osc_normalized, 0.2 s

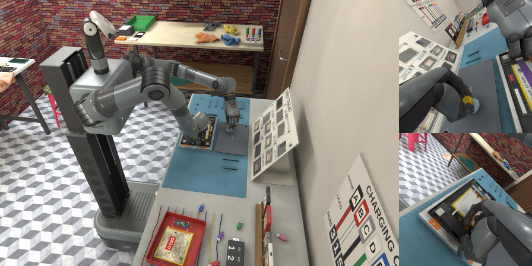R 445 58 31, 3 -10 -99, -12 99 -11, 12, tips 18 27 108, 26 66 109, 6 44 75, -13 40 67. L 602 178 59, 1 -5 -100, -43 90 -5, 14, tips 17 -29 124, 25 -59 125, 6 -58 124, -14 -43 56. Base. Camera 608 -926 950, -12 75 -65, 99 14 -1

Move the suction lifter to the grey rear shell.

[0.000, -0.002, -0.028, 0.000, 0.000, 0.000, 0.76, 0.000, 0.000, 0.000, 0.000, 0.000, 0.000, 0.000, 0.000, 0.000, 0.000, 0.000, 0.000, 0.000, 0.000, 0.000, 0.000, 0.000, 0.000, 1.00, 0.000, 0.000, 0.000, 0.000, 0.000, 0.000, 0.000, 0.000, 0.000, 0.000, 0.000, 0.000, 0.000, 0.000, 0.000]
